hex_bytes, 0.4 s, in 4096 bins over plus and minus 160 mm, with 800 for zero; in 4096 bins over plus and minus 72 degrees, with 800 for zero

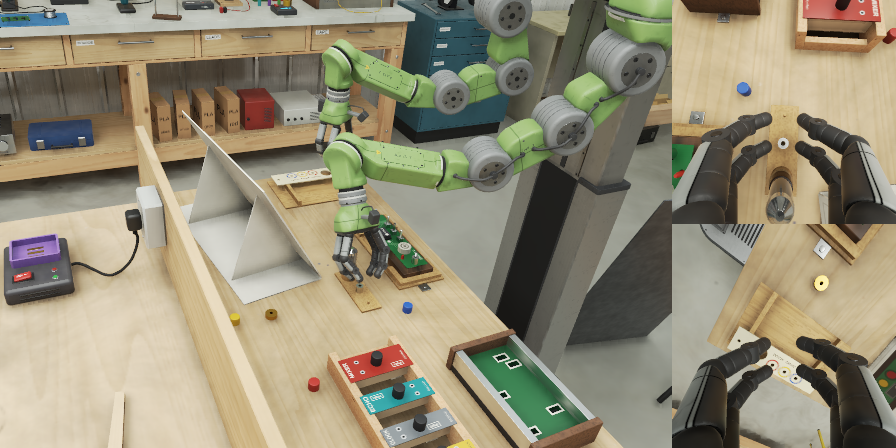R 50 712 1454, 0 100 -1, -49 -1 -87, 27, tips 18 -22 146, 18 22 147, -18 22 147, -18 -22 147. L 123 772 1006, 23 87 -44, -89 1 -45, 26, tips 18 21 146, 18 -21 147, -18 -22 147, -18 22 147. Base. Camera 837, 4 54 84, 100 -8 0

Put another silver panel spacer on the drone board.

800800800800800800C828008008008008008008008008008008008007FE80E80B7EF80A816C9A800800800800800800800800800800800800800800800
